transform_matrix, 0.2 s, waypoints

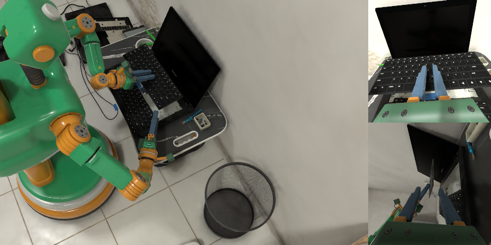R 372 -89 370, 61 80 3, 3 1 -100, 47. L 435 87 378, 88 5 -46, 6 -100 1, 15. Camera 78 -690 1649, 26 37 -89, 87 -48 6
right matrix: 0.796 0.031 0.605 0.372 -0.606 0.010 0.796 -0.089 0.019 -0.999 0.026 0.370; gripper: 0.047
left matrix: 0.463 0.058 0.884 0.435 0.032 -0.998 0.049 0.087 0.886 0.005 -0.464 0.378; gripper: 0.015

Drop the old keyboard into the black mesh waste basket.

right matrix: 0.794 0.066 0.604 0.382 -0.606 0.013 0.796 -0.077 0.045 -0.998 0.050 0.367
left matrix: 0.462 0.058 0.885 0.435 0.032 -0.998 0.049 0.087 0.886 0.006 -0.464 0.378; gripper: 0.007
